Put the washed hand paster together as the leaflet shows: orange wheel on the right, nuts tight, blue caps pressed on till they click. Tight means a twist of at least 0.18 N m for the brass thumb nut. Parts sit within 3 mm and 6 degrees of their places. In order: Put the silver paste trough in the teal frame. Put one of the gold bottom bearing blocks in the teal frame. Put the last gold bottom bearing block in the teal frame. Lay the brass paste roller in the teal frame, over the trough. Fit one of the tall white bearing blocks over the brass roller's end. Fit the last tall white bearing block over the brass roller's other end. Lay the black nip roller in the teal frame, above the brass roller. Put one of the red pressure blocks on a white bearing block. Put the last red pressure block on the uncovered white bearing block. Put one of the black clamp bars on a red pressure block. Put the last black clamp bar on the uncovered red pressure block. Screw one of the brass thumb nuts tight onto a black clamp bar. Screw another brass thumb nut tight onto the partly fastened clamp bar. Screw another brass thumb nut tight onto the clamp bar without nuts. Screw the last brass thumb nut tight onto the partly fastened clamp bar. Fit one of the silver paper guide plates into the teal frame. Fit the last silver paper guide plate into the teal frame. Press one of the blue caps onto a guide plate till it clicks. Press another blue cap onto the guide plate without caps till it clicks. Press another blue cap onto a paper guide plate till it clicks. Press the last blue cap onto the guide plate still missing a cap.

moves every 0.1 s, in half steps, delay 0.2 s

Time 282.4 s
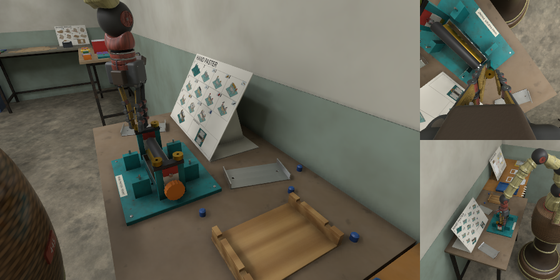C529 R445571416500600501404500527022e413416361

hold
hold
hold
hold
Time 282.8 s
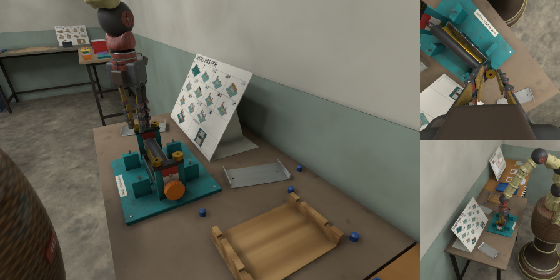C529 R445571415500600501404499529032e413416361

R499498497500454500500
R499498497500408500500
R499496497500392500500
R499496497501390498500
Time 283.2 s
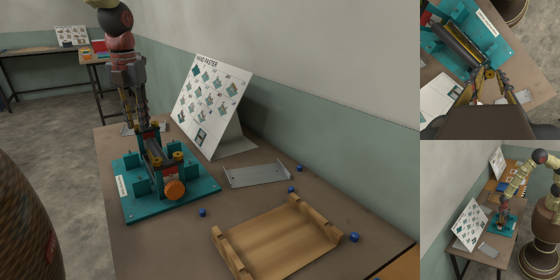C529 R445571415500600501401500515032e413416361

R500496496501390498500
R500498496498390499500
R499496497498390499500
R500496500500392500500
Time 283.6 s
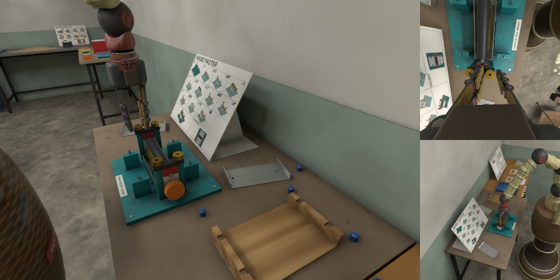C529 R445571415500600501421500438032e413416361

R501496498500392500500
R501498498501390498500
R498498499501390498500
R498496499500390500500
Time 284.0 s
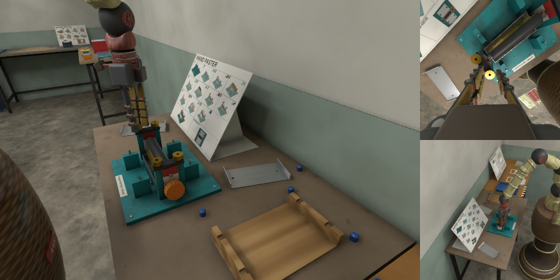C529 R445571415499600500491500400032e413416362

R498496499500390500500
R501496498500392500500
R499496497501392498500
R498496499501390498500
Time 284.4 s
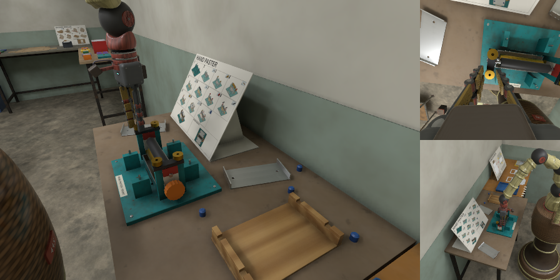C529 R445571416499600500567501426032e413416362

R497498498501390498500
R498498499500390500500
R498496499498390499500
R498496499501390498500
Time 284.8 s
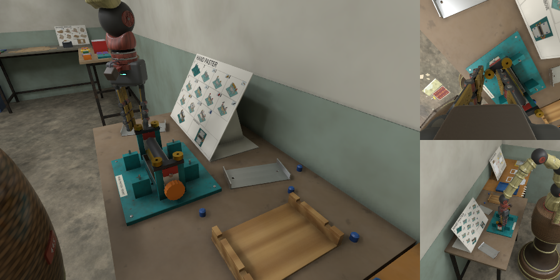C529 R445571416499600501600501499032e413416361

R497496498501390498500
R498496496501392498500
R497496498501392498500
R497498498500390500500
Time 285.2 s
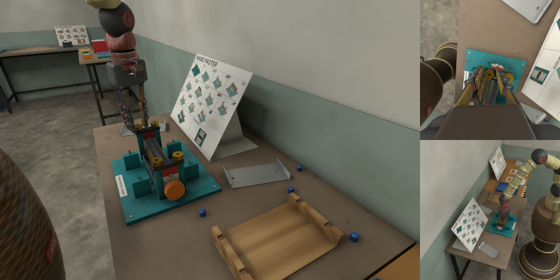C529 R445571416499600500569500573032e413416362

R498498496500390500500
R499496497501390498500
R498496496501390498500
R498496496501398498500
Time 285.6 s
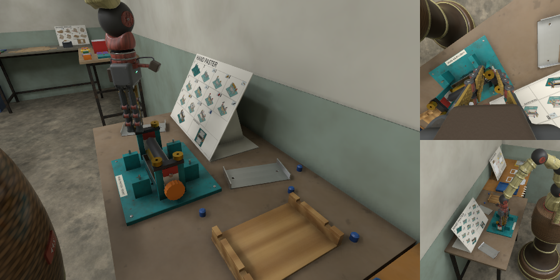C529 R445571416499600500493500600032e413416362

R498496496500436500500
hold
hold
R499496497500500500481
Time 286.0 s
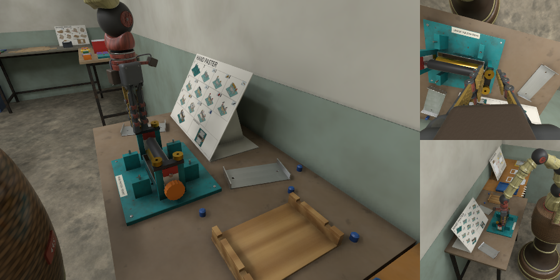C529 R444571416499600500432499573032e412416361

hold
hold
hold
hold
hold
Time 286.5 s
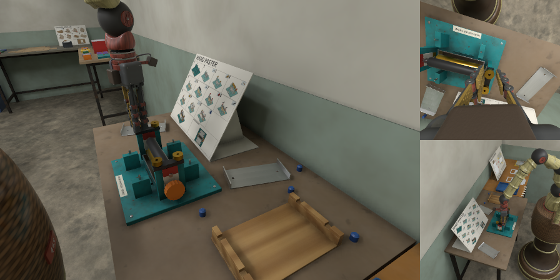C529 R444571416499600500431499572027e412416361

hold
hold
R498498499501508498500
R498498499500546500500
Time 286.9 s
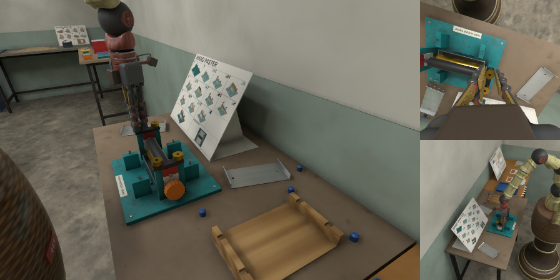C529 R444571416499600500431499572023e412416361

R500498500500588500500
R500498500500606500500
R500498500502610501500
R500498500502610501500
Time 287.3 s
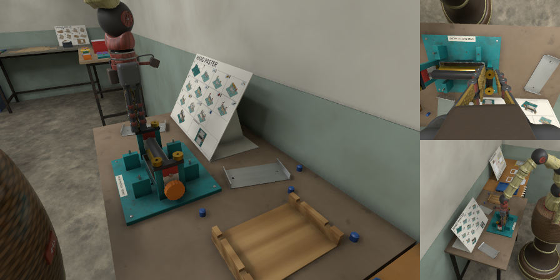C529 R444571416500600500458500591023e412416362

R500498500502610501500
R500498500502610501500
R501498498502610501500
R501498498502610501500
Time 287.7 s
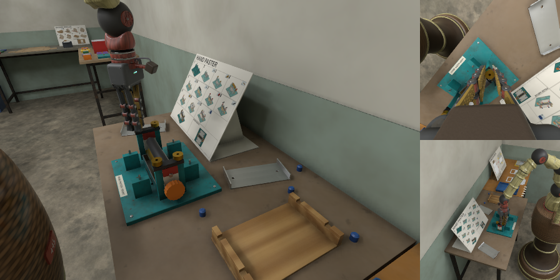C529 R445571416500600500538500593023e412416362

R501498498502610501500
R501498498502610501500
R501498498502610501500
R499498497502610501500
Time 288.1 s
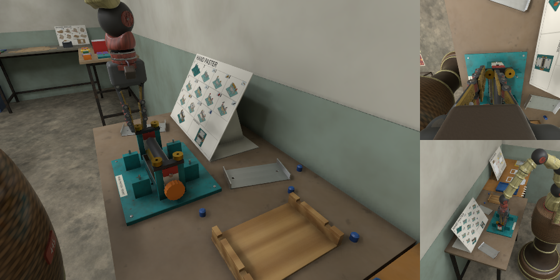C529 R445571416500600500594500535023e412416362

R499498497501610503500
R499498497501610503500
R499498497502610501500
R499498497502610501500
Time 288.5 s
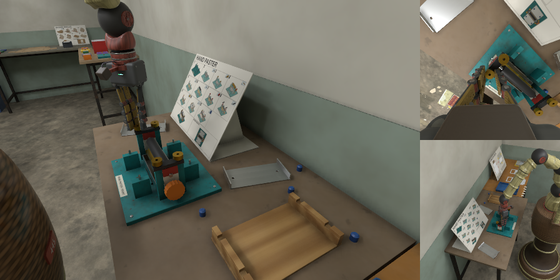C529 R445571416500600500589500455023e413416362

R498498496502610501500
R498498496502610501500
R498498496502610501500
R498498496502610501500
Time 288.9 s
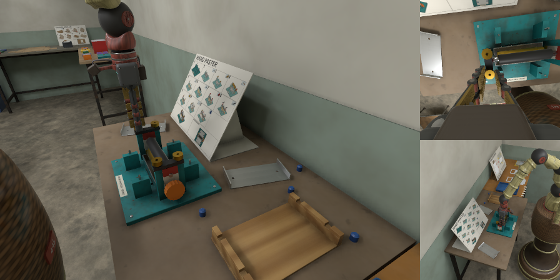C529 R445571416500600500528500404023e413416362

R497498498502610501500
R497498498502608501500
R497498498502608501500
R497498498502610501500
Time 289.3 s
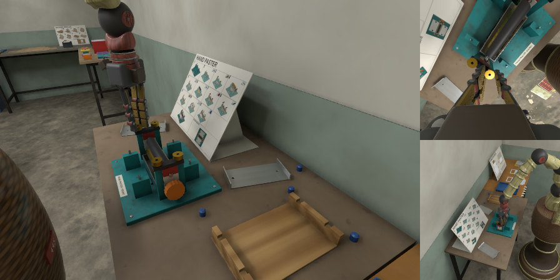C529 R445571415500600500448499415023e413416362

R497498498502610501500
R497498498500610500500
R498498499500602500510
R498498499500564500509
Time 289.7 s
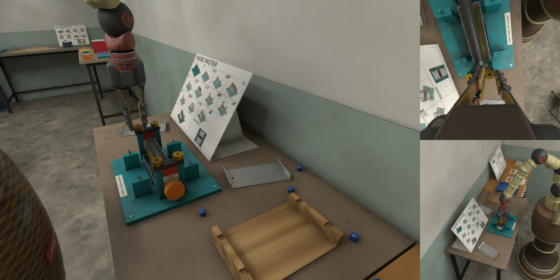C529 R445571415499600500402499479023e413416362

hold
hold
R498496499502500501500
hold
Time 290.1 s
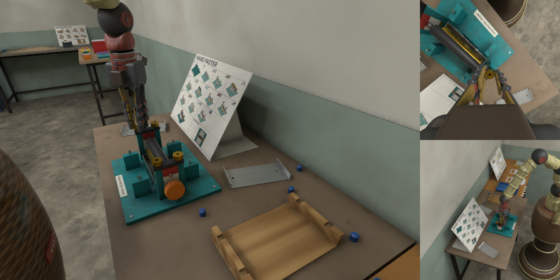C529 R445571416500600500404500528025e412416362

hold
hold
hold
R498498496498458499500
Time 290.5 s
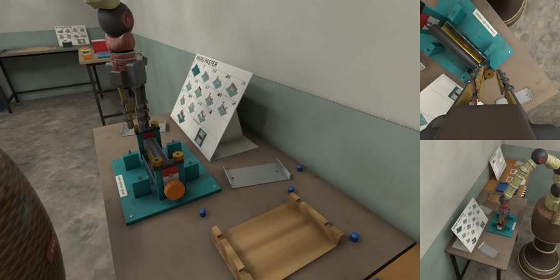C529 R444571416499600501404499528032e413416362

R499496494499416497500
R500496496501400498500
R499496497500398500500
R499498497500398500500
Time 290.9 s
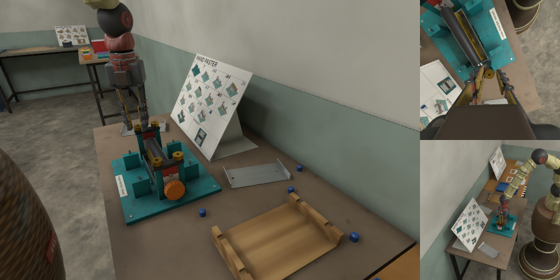C529 R444571415500600500401500489032e412416362

R501496498500398500500
R502496497500398500500
R501496498501398498500
R499498497501400498500
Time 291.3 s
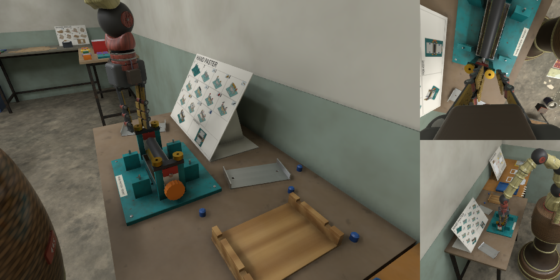C529 R445571415499600500436500423032e413416362

R499496497500400500500
R499496497500398500500
R501496498501398498500
R498498499501398498500
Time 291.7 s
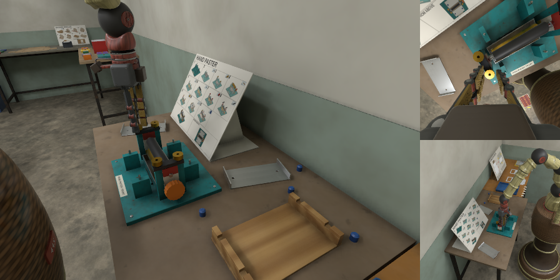C529 R445571415499600500507500400032e413416361

R498498499498400499500
R498496499498400499500
R500496500501398498500
R498496499501398498500
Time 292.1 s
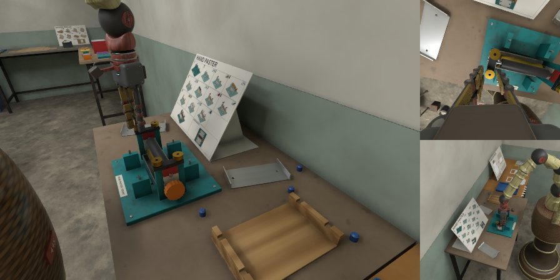C529 R445571416499600500574500432032e413416362

R499496497500400500500
R498496499500400500500
R498498499501398498500
R498498499501398498500
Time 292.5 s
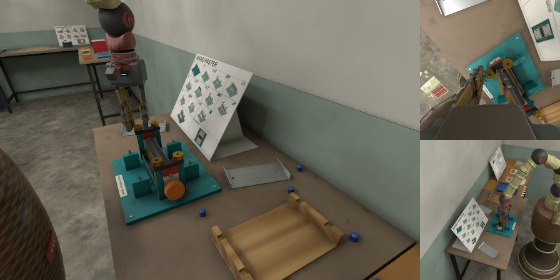C529 R445571416499600500600501502032e413416362

R498496496500406500500
R499496497500442500500
R499496497501478498500
hold
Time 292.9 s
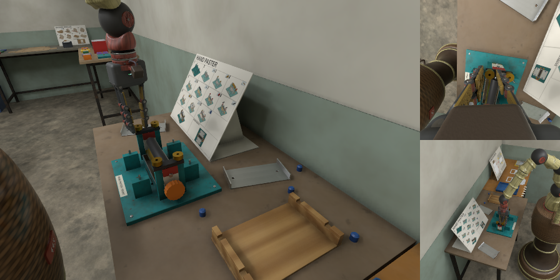C529 R445571416499600500575501566032e413416362

R498496499500500500485
hold
R499498497
hold
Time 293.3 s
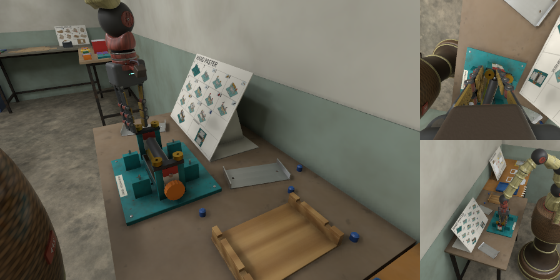C529 R445571416499600500572500569032e413416362

hold
hold
hold
hold
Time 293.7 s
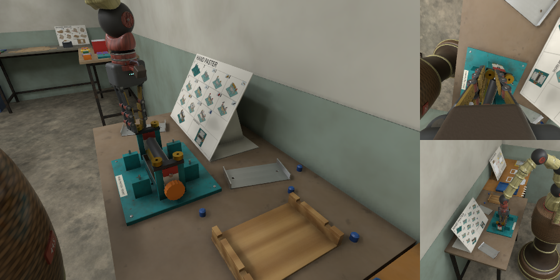C529 R445571416499600500572500569023e413417362

R500496500500508500500
R500496500500542500500
R501496498500578500500
R501496498500594500500
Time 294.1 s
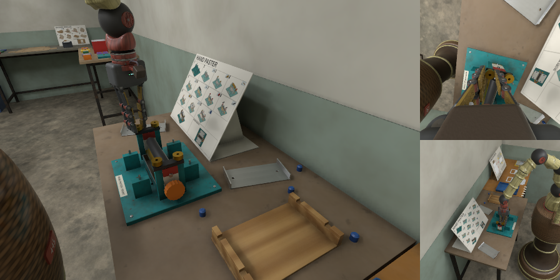C529 R445571416499600500576500565023e413417362

R501496498500598500500
R501496498502600501500
R501496498502600501500
R502496497502598501500
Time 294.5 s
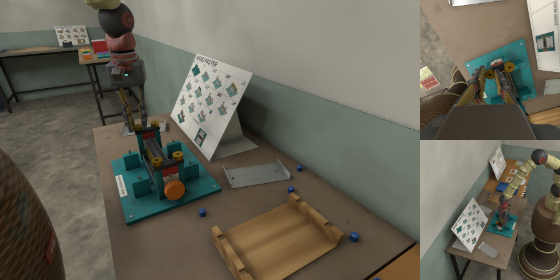C529 R445571416500600500600500501023e413417362

R500496496502598501500
R500496496502600501500
R500496496501600503500
R500496496501598503500
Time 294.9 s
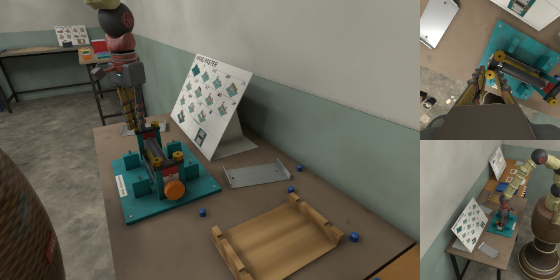C529 R445571416500600500575500434023e413416362

R498496496502596501500
R498496496500588500500
R498496496500578500500
R498496496500572500500
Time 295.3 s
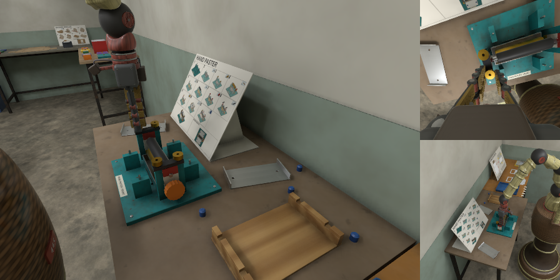C529 R445571416499600500513500401023e413416362

R498496496500570500500
R498496496500572500500
R498496496502574501500
R498496496502572501504
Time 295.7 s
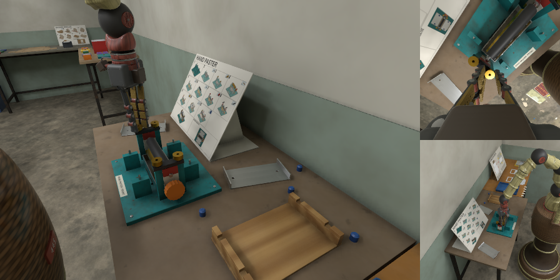C529 R445571415500600500460500408023e413416362

R499496497500572500500
R499496497500572500500
R499496494500572500500
R499496494500572500500
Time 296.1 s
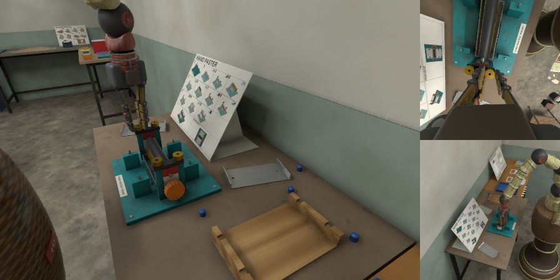C529 R445571416499600500419500442023e413416362

R497496493500574500500
R496496495500574500500
R497496498499568502500
R498496499499542502500
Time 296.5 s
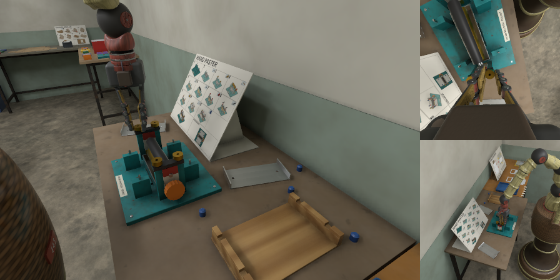C529 R445571415500600501400500491023e412416361

R498496496500516500500
hold
hold
R498496496500500500510
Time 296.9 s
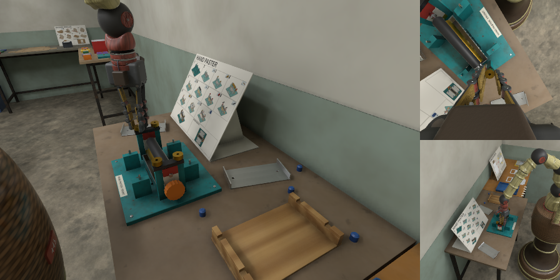C529 R445571416500600500401500516023e412416362

R498496496500500500509
hold
hold
hold
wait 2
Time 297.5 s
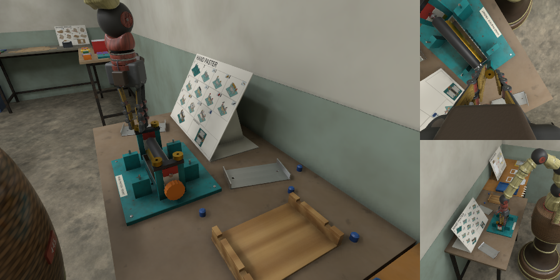C529 R444571416500600500401500517026e412416362

hold
R499486497
R503472495500500500484
R521462489500498500500
R543460480500494500500
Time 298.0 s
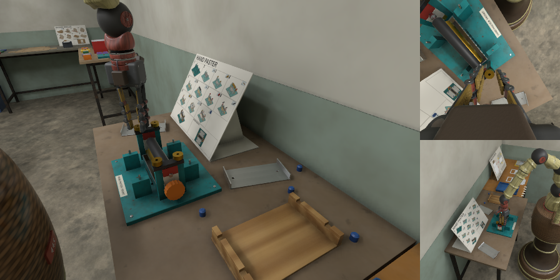C529 R444570416500600500401500517032e412416361

R570478470500490500500
R589498463500488500500
R595512460498486499500
R597516461499486497500
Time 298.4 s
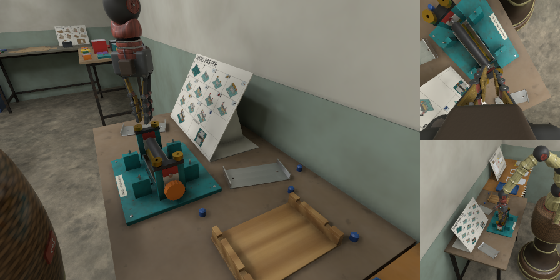C529 R454564412500600501401499513016e415413356

R593520459499486497500
R593520459499486497500
R592526461499484497500
R592532461499484497500
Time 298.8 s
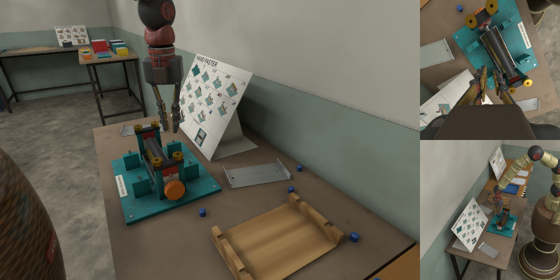C529 R474568403499600500400499502016e426417355

R590536461499486497500
R586540464499486497500
R574544468499488497500
R562544472499490497500
